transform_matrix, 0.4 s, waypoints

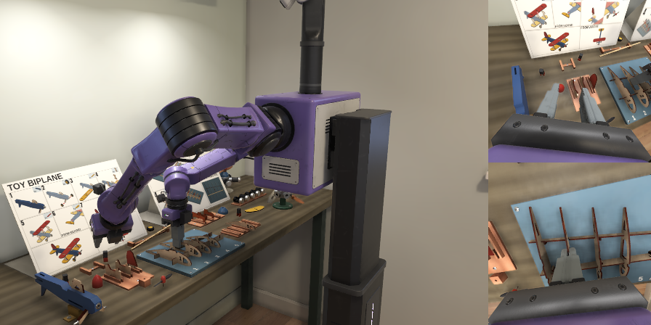R 432 138 50, 0 0 -100, 0 -100 0, 2. L 431 418 157, 64 -30 -71, -42 -91 1, 40. Base. Camera -497 1136 628, 55 -81 -22, -83 -56 1
right matrix: 1.000 -0.001 0.002 0.432 -0.001 -1.000 0.002 0.138 0.002 -0.002 -1.000 0.050; gripper: 0.002
left matrix: 0.641 -0.425 0.639 0.431 -0.296 -0.905 -0.305 0.418 0.708 0.006 -0.706 0.157; gripper: 0.040
base: 0.000 0.000 0.000

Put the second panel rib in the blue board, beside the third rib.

right matrix: 1.000 -0.001 0.003 0.433 -0.001 -1.000 0.002 0.138 0.003 -0.002 -1.000 0.039; gripper: 0.000
left matrix: 0.642 -0.425 0.639 0.431 -0.296 -0.905 -0.305 0.418 0.708 0.006 -0.707 0.157
